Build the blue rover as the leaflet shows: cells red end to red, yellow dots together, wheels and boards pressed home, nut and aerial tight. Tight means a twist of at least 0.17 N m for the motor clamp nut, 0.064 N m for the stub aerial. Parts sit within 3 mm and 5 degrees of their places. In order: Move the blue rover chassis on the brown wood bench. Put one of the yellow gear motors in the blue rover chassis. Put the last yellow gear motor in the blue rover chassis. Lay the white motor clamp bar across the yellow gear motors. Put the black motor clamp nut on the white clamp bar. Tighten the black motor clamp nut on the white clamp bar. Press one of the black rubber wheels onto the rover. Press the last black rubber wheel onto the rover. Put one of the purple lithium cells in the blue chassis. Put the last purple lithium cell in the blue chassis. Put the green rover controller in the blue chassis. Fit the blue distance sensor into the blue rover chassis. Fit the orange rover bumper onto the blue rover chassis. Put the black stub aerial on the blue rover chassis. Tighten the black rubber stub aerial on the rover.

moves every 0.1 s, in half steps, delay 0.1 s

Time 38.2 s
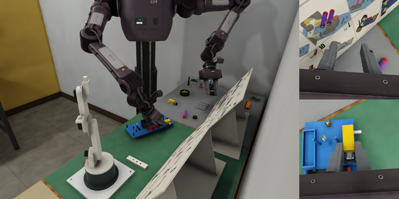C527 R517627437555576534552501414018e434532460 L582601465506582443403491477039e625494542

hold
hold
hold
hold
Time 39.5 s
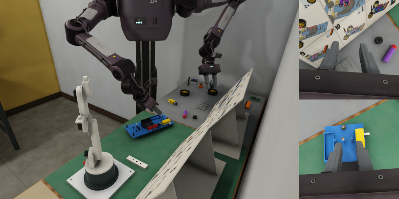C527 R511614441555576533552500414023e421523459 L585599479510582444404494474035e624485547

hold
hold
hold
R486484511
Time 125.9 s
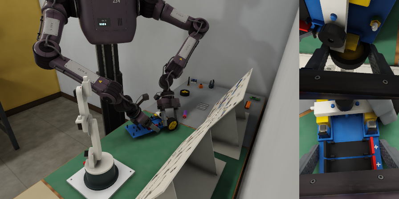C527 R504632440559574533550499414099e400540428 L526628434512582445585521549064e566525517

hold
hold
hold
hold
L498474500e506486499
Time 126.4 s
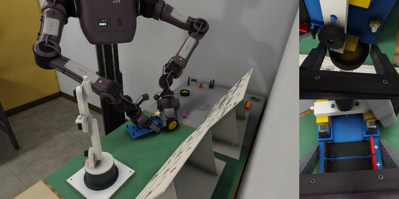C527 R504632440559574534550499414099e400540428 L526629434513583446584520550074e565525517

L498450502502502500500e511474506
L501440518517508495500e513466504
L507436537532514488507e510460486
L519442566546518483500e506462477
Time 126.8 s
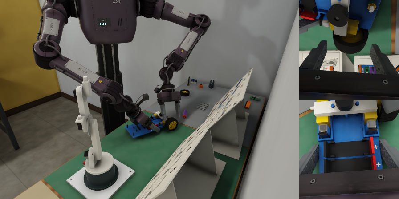C527 R504632440559574534550499414099e400540428 L527618437513587452587514548074e568520518

R496500501 L531458596555522481500e504470479
L538470613558524483500e503476485
L539480619557524487500e502482491
L538488621555522491500e501474485
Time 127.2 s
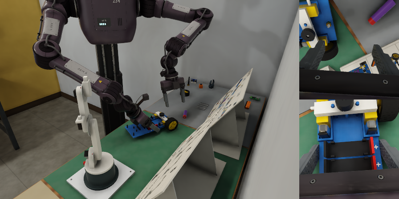C527 R504632440559574534550499414099e400540428 L534610458519597486594487532081e569513516

L536494623556522493500e501460475
L536496621554522494500e497454466
L536500621555522498500e495456462
L538504621555522500500e494478471
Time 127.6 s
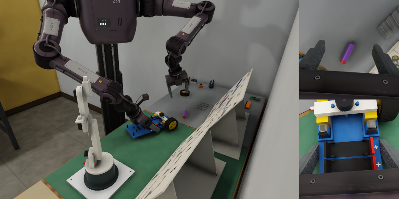C527 R504632440559574534550499414099e400540428 L542609484524595522596475507081e570505513

L539508619553520502500e495504483
L538514621554518504500e492516479
L535518619556518506500e488522468
L534528612557518509500e479538455
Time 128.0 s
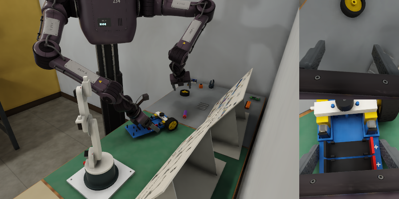C527 R504632440559574534550499414099e399540428 L551611511527580554596480482081e569503509

L530538602555516512500e472554452
L521538577545512510500
L513536548532508506500
L505524524519504504500
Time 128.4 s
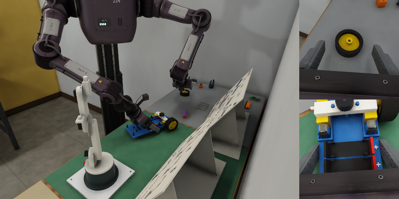C527 R504632440559574534550499414099e399540428 L557620530528557577594497467081e564514500

hold
hold
L498498500
hold
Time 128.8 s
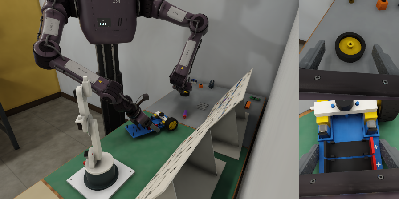C527 R504632440559574534550499414099e399540428 L558622532528553580594500466081e561519497

L503508507
L507522515
L510532520500502498500
L510536522
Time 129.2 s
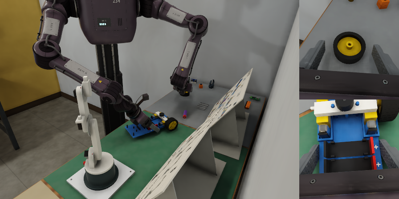C527 R504632440559574534550499414099e399540428 L559625534528553580594500466081e560521497

L508532521
L505528517500500500500
L502518512
hold
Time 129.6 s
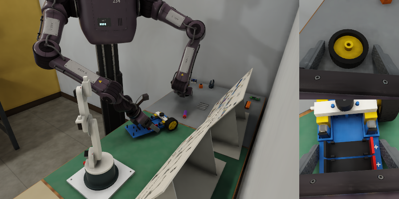C527 R504632440559574534550499414099e399540428 L561633538529553580594500466081e558526498

hold
L498498500500500500474
hold
hold
hold
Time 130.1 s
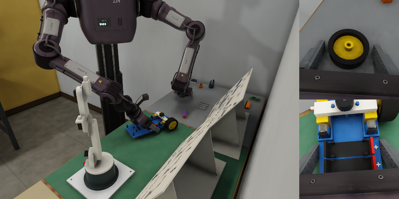C527 R504632440559574534550499414099e399540428 L561633538529553580594500466079e558527498

hold
hold
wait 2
L496476501
L496452499499502504500
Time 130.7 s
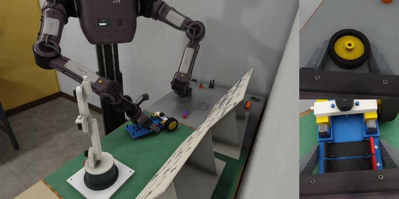C527 R504632440559574534550499414099e399540428 L561633538529553580594500466064e558527498

L488446492500510522500e529442513
L478450482502518544500e527438513
L465460466501524557500
L455470456499528559500
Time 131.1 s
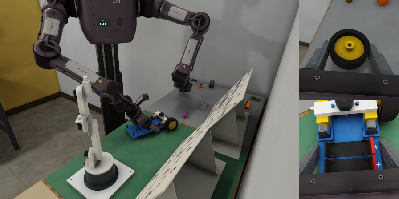C527 R504632440559574534550499414099e399540428 L559622536525558577589517459064e564516501

L447478449497532560500
L442484442495532560500
L442488440493534560500
L439490436491534559500e497478486
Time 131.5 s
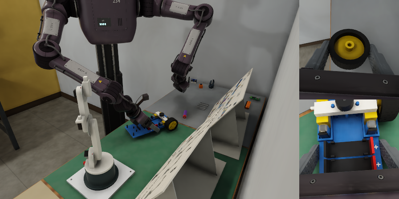C527 R504632440559574534550499414099e399540428 L548617524513569571561551439064e566508503

L437494435489536557500e494480481
L436496433486538556500e492490481
L438498432486538554500e490492478
L438502432484538554500e490498480
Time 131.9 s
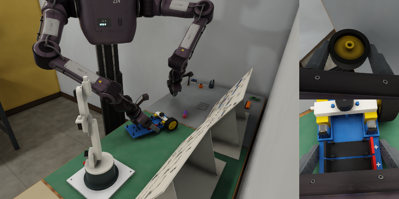C527 R503632440558574534550499414099e399540428 L535616509499577563515563423064e565505499

L440504430480540553500e494510489
L440506430477540551500e491514487
L442508430477540549500e489520486
L444512431475542548500e489524486
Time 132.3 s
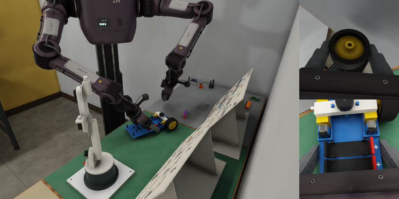C527 R503632440558574534550499414099e400540428 L521617494485583554467547418064e563505496

L448516433472542546500
L452518432470542546500
L461524436470540544500
L470528441469538541500
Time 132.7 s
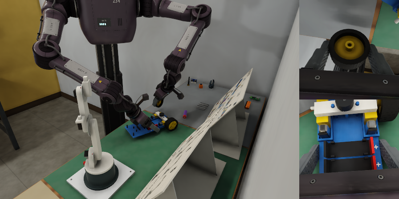C527 R503632440558574534550499414099e399540428 L510621478470585544430512430064e561510492

L483526456473532530500
L495522473479522520500
L500512488488510511500
hold
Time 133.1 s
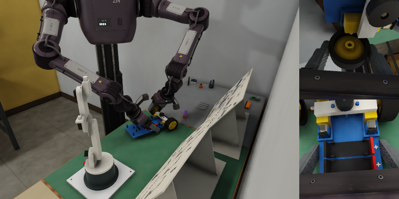C527 R503632440558574534550499414099e399540428 L506627468459584536416481449064e558513489

hold
hold
R496496503 L501500496
R496492503 L504502491
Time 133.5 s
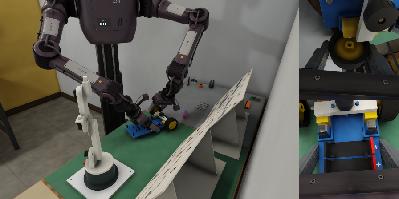C527 R503632440559574534550499414099e399540428 L507627467459584535416479450064e558513489

hold
hold
hold
hold
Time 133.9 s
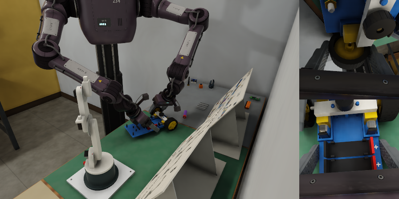C527 R503632440558574534550500414099e399540428 L507628466459584535416479450064e558513489

L499498496500502500500
L502498491
L503500493502502500500
L503500495
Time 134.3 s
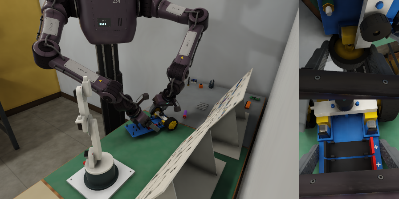C527 R503632440558574534550500414099e399540428 L508628465459584536415479451064e557513488

L499500496
L499502496
R498496502 L500500498
L502498498
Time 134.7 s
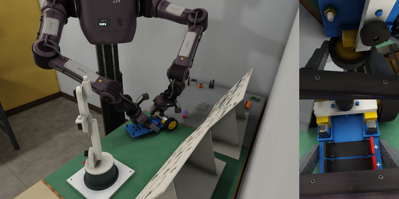C527 R503632440558575533550500413099e399540428 L509628464459584537415480451064e556513486

L501498496
L501498496
hold
L498498498
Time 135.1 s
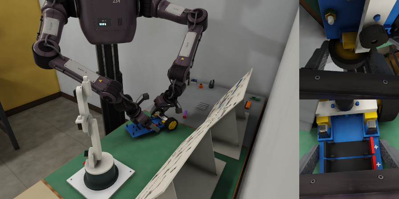C527 R503632440558575533550500413099e399540428 L509628463459584537415480451064e556513486

hold
hold
R497496507500496500500 L501498496
R494496509500494500500 L502498491
R490498514502492500500 L504498489
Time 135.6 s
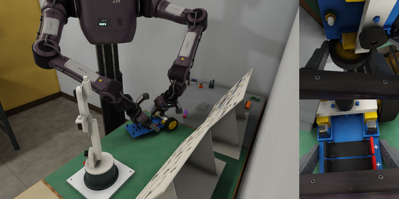C527 R504631439558575533550499414099e399539428 L509628463459583537415480451064e555513486

R490498520504488497500 L506498489
R488498525504486497500 L506498489
R487498527502484500500
R487498527504482499500 L508498488495498497500
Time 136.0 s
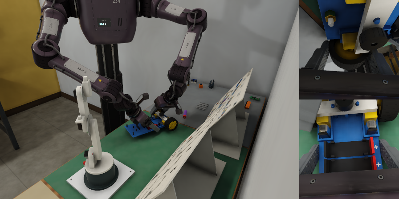C527 R503631439558575532550499413099e399539427 L509628462458583538415479452064e555514485

L508498486
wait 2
R485498529504482499500 L511498484
R484500532504480499500 L511498482
L513498481
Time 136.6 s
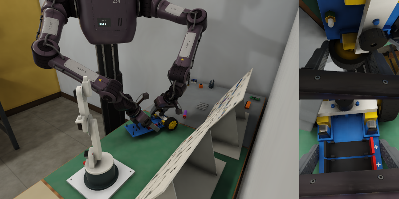C527 R503631439557575532551498414100e399539427 L509628463458583538415479452064e555514485

hold
hold
R488500525504484499500 L505500493
R492502520504490499500 L500502500
R498502511504496499500 L500500502
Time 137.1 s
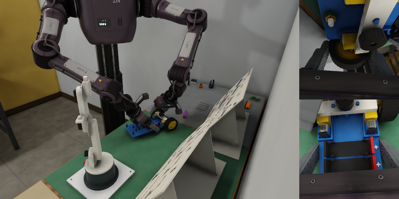C527 R503632440557575533551499414099e399539427 L509628463459583537415479451064e555514486

R500504502502500500500
R500504500502502500500
R500502500
hold
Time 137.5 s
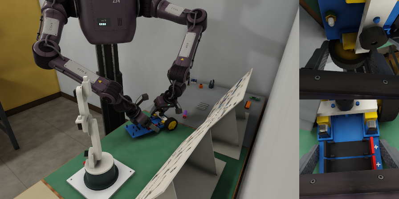C527 R503632440558574534551500414099e400540428 L509628463459583537415480451064e555514486

hold
R500502500500502502511 L500500498496500499510
hold
hold
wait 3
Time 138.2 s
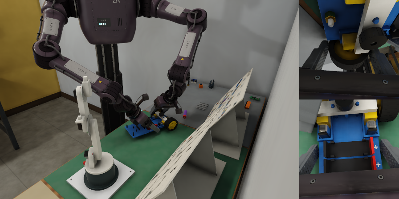C527 R503632440558574534551500414110e400540428 L509628463459584536415480451074e555514486

R496498501
hold
hold
hold
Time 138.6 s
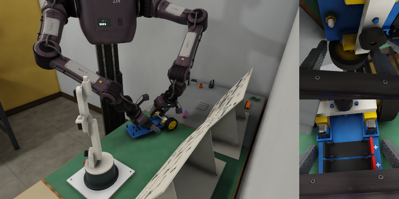C527 R503632440558574534550500414110e400540428 L509628463459584536415479451074e556514486

L498500502
hold
L498500502
R500498500 L498500502
hold
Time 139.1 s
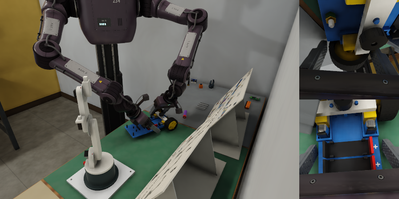C527 R503632440558574534550500414110e400540428 L509629463459584536415479451074e556514486

hold
hold
R496478503 L498478502
R494454503 L500456502498502500500
R484432501 L511450506484508499500
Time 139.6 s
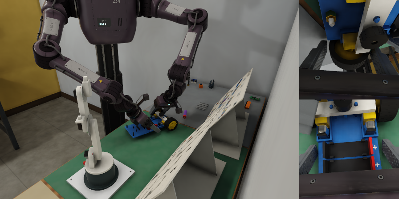C527 R504631440558574534550500414110e399539427 L509627463459584536415479451074e556513487

R466420504 L527454511467516498460e547460566
R438426508498500500500 L550468517453524497500e555468597
R413442513498498502500 L569482521444530494500e552478620
R401450513 L580492525443532491500e541488637
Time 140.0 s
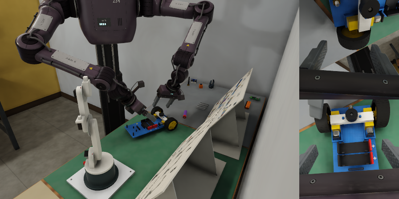C527 R496615440558575533550500413110e387532423 L516618465464591520410471467074e566505502

R399454513500500500500 L584498525443532489500e524500646
R395462514500500502500 L586502524444532484500e509498643
R392464513 L586504524446532482500e493496634
R394470512 L579508517447532480500
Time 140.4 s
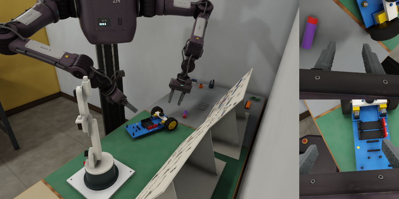C527 R474605443557576532550499413110e365524425 L535617470473595487404473503038e572503534

R404478510500500502500 L568512515451528477500
R426494508 L544512506461522479500
R452504505 L522512500473516485500
R476506503 L508508498486508492500
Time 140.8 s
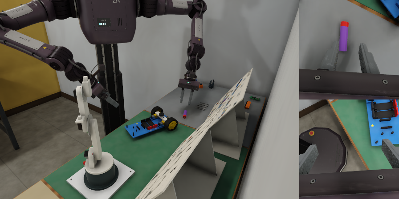C527 R454600445556576532550500413110e347516433 L549620473482589458405495530034e569502553

L500502500495502497500
hold
hold
hold
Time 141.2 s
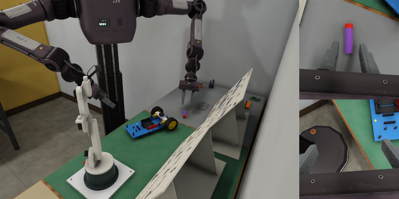C527 R451601445556576533550500413110e345516434 L551621473484587453406501534034e569502553

hold
L498498500
R498500500498500500500 L498496498
hold
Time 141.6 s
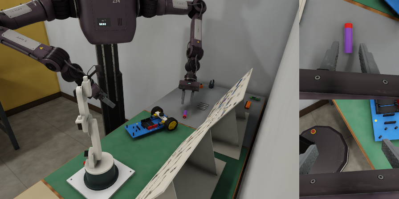C527 R451601445556576533550500414110e345516434 L551621473484587453406500533034e569502553

hold
hold
L495514493500496500500
L493532483498490500500
L492540479498490500500
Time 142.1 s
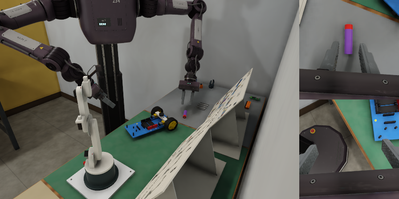C527 R451601445556577532550500414110e345516434 L550622472484587453405500532034e569502552

L492538479500494500500
L492532481500496500500
L493526487
L497514494
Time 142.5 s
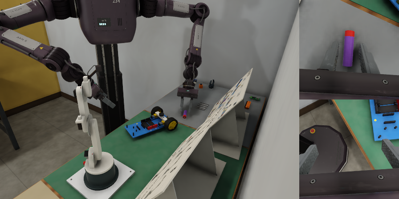C527 R451601445556577532550500414110e345516434 L549630467486587452404500527034e571507542

hold
L498498500
L498498500500500500475
hold
hold
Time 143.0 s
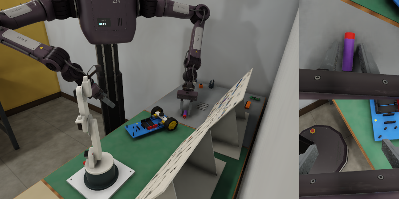C527 R451601445556577532550500414110e345516434 L549632466486587452404500527034e571509539

hold
hold
hold
hold
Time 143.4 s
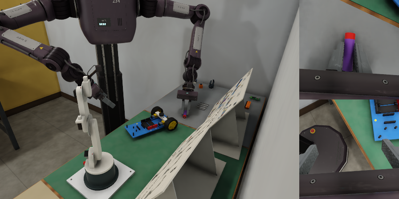C527 R451601445556577532550500414110e345516434 L549632466486587452404500527017e571509539

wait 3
L498478502
L496454501500498500500
L484430493502490500500
L470418483504480499500
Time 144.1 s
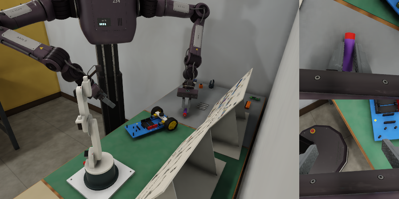C527 R451601445556577532550500414110e345516434 L548628466487587452404500526017e571506543

L447426469504472499500
L426442455504468499500
L414460445504466499500
L410474444504466499500
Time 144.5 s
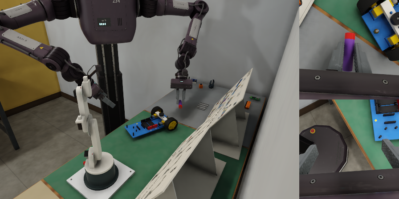C527 R451601445556577532550500414110e345516434 L538612459497588453400500507017e571504545

L408488446502466500500
L406496447500466498500
L408506446500466498500
L410514446498466498500
